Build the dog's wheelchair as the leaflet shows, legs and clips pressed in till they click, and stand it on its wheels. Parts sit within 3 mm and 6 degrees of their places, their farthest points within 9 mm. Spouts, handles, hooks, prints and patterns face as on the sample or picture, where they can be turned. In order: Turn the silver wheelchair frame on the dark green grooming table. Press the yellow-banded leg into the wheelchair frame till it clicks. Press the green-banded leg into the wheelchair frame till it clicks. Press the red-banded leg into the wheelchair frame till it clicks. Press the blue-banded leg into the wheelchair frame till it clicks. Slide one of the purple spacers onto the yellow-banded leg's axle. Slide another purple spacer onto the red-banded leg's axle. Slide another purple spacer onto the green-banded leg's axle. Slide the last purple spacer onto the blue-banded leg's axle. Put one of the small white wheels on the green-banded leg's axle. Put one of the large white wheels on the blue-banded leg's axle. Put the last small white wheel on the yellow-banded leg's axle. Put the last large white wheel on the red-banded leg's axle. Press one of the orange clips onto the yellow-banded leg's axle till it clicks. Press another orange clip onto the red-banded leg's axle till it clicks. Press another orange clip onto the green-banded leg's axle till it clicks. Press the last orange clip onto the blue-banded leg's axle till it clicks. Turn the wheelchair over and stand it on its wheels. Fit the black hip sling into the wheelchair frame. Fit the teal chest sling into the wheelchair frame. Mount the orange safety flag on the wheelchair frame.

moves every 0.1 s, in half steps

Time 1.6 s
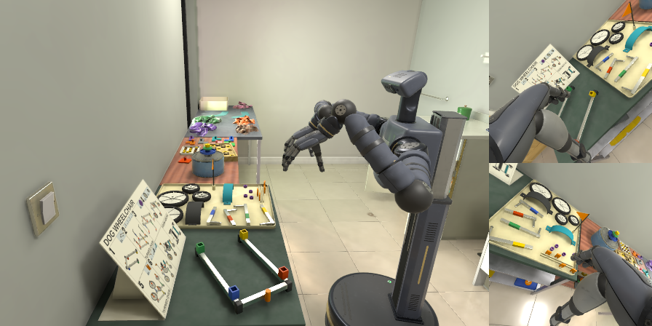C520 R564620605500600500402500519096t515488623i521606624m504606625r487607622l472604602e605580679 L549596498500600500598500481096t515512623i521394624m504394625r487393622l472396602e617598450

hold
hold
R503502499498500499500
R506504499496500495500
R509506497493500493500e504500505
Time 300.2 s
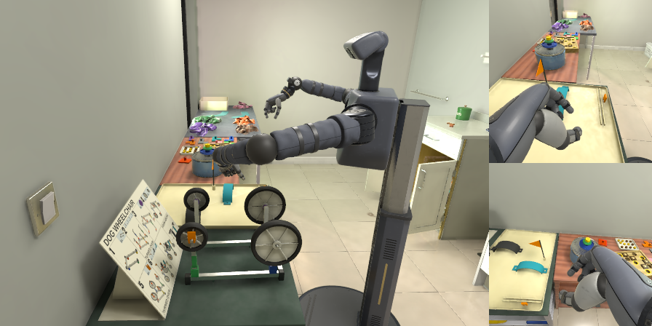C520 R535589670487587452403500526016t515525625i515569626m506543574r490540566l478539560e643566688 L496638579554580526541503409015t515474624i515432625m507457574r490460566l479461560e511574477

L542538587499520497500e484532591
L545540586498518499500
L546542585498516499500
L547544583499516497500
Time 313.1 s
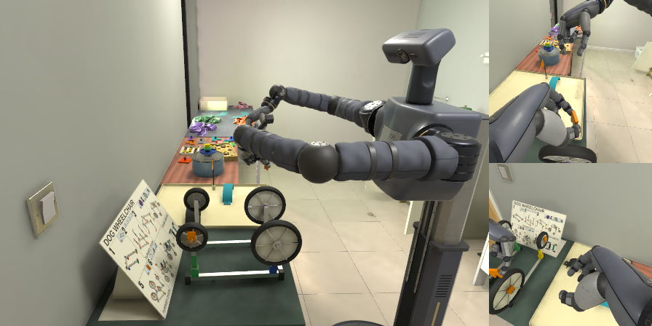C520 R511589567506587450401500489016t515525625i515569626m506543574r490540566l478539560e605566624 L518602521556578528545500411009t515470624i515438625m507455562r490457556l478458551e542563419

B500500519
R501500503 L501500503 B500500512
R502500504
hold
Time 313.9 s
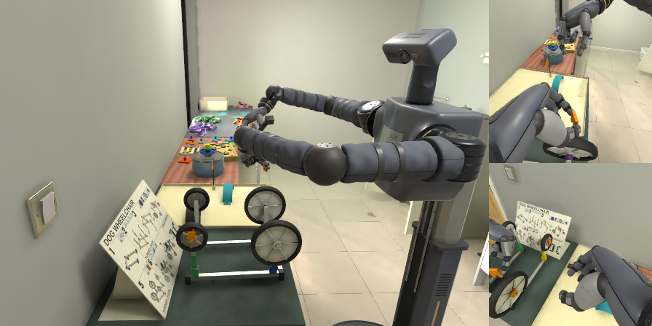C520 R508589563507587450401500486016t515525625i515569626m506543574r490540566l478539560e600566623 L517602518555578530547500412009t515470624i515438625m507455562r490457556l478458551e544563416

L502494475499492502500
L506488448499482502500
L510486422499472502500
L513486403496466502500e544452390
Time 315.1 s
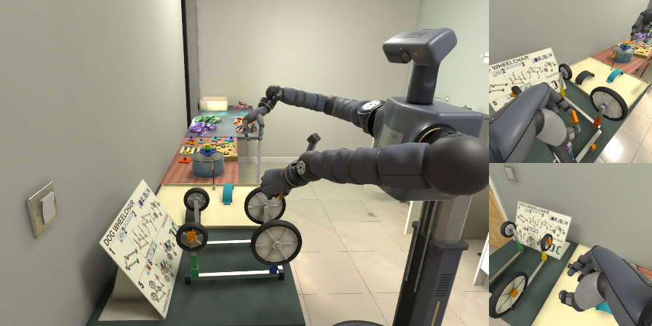C520 R509589563507587450401500486016t515525625i515569626m506543574r490540566l478539560e600566623 L525603462516580558594505466009t515470624i515438625m507455562r490457556l478458551e581543364

L505526419507464500500
L501538423507464497500
L501550428508464496500
L502560433507464493500
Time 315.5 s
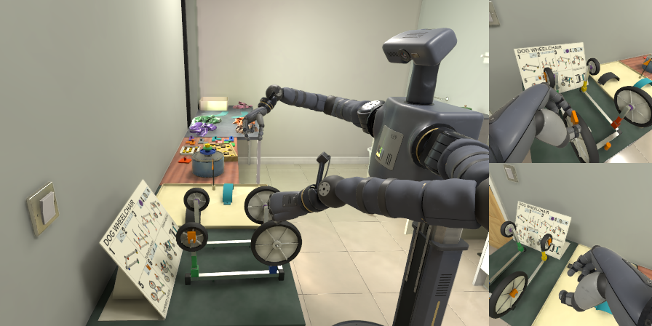C520 R508589563507587450401500486016t515525625i515569626m506543574r490540566l478539560e600566623 L525612446501576565600504494009t515470624i515438625m507455562r490457556l478458551e597555353

L501566445507468493500
L501564460505472493500
L500548486502482497500
L499530509
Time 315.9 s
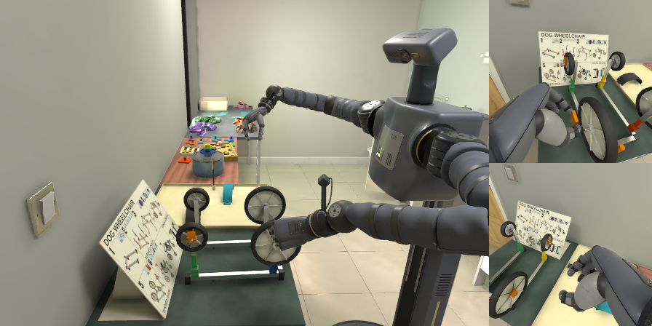C520 R509589563507587450401500486016t515525625i515569626m506543574r490540566l478539560e600566623 L526624439492574567599500511009t515470624i515438625m507455562r490457556l478458551e603564351

L498514513
hold
hold
hold
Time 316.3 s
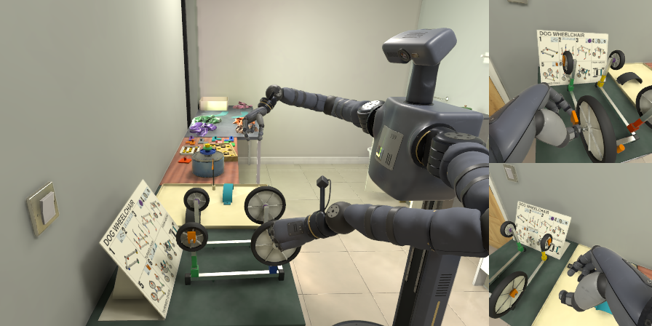C520 R508589563507587450401500486016t515525625i515569626m506543574r490540566l478539560e600566623 L525625441492574567599500511009t515470624i515438625m507455562r490457556l478458551e601565351

hold
L501504503501498498500
L500510507503498499500
L501518513504496501500
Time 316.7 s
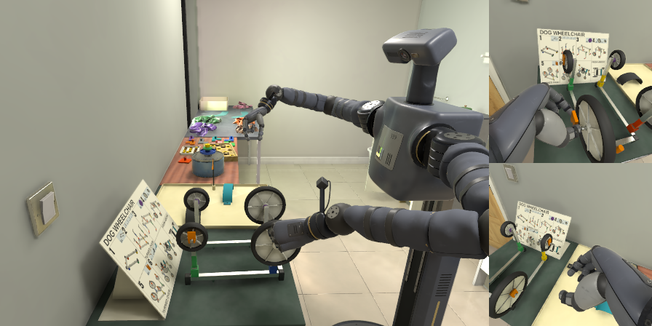C520 R508589563507587450401500486016t515525625i515569626m506543574r490540566l478539560e600566623 L525627442492573568599500512009t515470624i515438625m507455562r490457556l478458551e600566352

L501524516507494500500
L502526518509494501500
L501526520509496501500
L501520520
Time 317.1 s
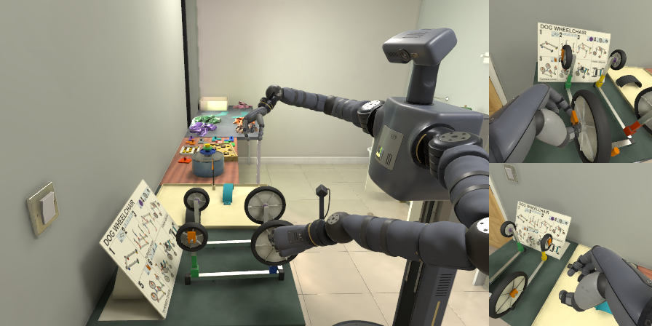C520 R509589563507587450401500486016t515525625i515569626m506543574r490540566l478539560e600566623 L525633446489569572599499516009t515470624i515438625m507455562r490457556l478458551e598573353

L499510519502502501500
L499504516502504501500
L500502514e483498508
L500504507500498500500e489502505
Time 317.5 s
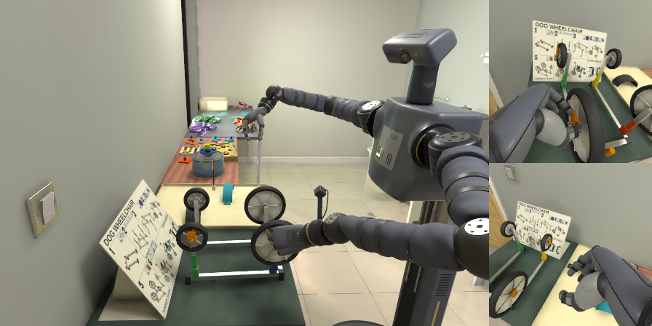C520 R509589563507587450401500486016t515525625i515569626m506543574r490540566l478539560e600566623 L525634449490568572599500514009t515470624i515438625m507455562r490457556l478458551e595574354

L501506503500492500500
L503506502500488500500
L504504501500486500500
L502504501498498499500
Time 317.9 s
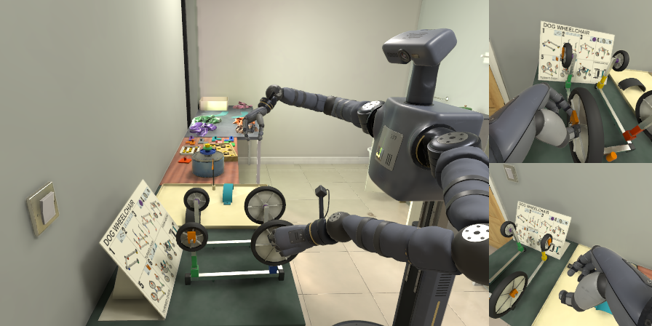C520 R508589563507587450401500486016t515525625i515569626m506543574r490540566l478539560e600566623 L525635449484568571598500522008t515470624i515437625m507455562r490457556l478458551e595577355

L497506501496512499500
L496506499496518499500
L497504501496520499500t504481494r500499500
L497502501496518499500
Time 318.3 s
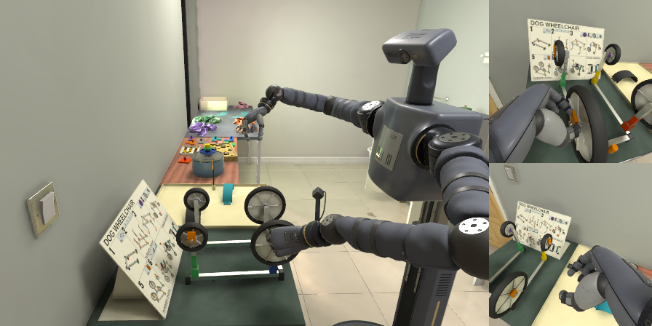C520 R508589563507587450401500486016t515525625i515569626m506543574r490540566l478539560e600566623 L525636450494571570600500509008t516470624i515437625m507455562r490457556l478458551e593574355

L497502501496516499500
L499502502494502498500
L502502501494488498500
hold
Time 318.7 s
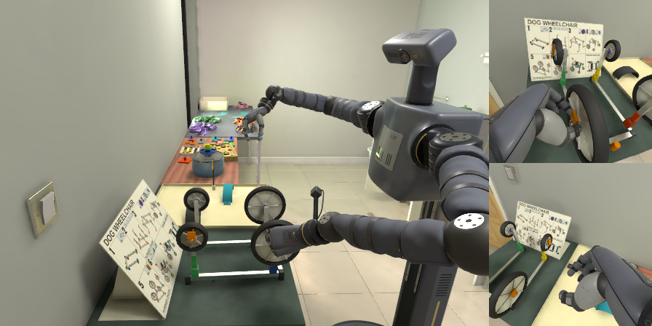C520 R508589563507587450401500486016t515525625i515569626m506543574r490540566l478539560e600566623 L525636450494574567600499509008t517469624i515437625m507455562r490457556l478458551e592573356

L502500501499496502500t500482494
hold
L500500500
Lt502478492i504522491m500500501
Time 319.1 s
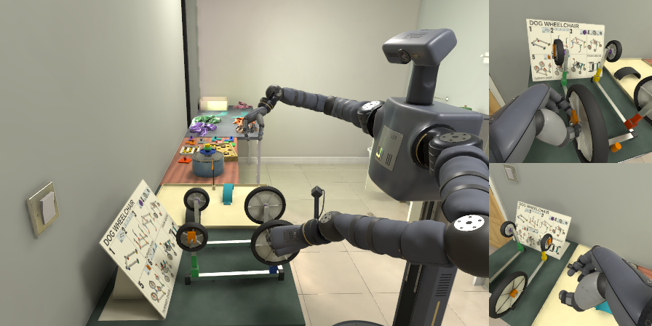C520 R508589563507587450401500486016t515525625i515569626m506543574r490540566l478539560e600566623 L525636450493574567599500510008t516469624i515437625m507455562r490457556l478458551e592574356

L500502500501500503500t503469487i506530486
L503506499499502504500t503468486i506531485
L501510498499502504500t503467485i506532484
L500514500499502504500
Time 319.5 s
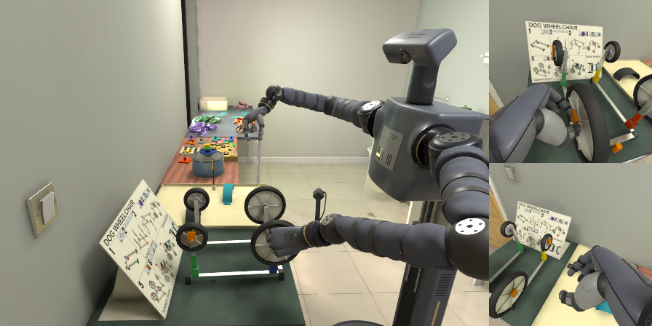C520 R509589563507587450401500486016t515525625i515569626m506543574r490540566l478539560e600566623 L525637450491574567600503509007t517469624i516438625m507455563r490457556l478458551e592575356

L500518500
L500520500
L500518500
hold
hold
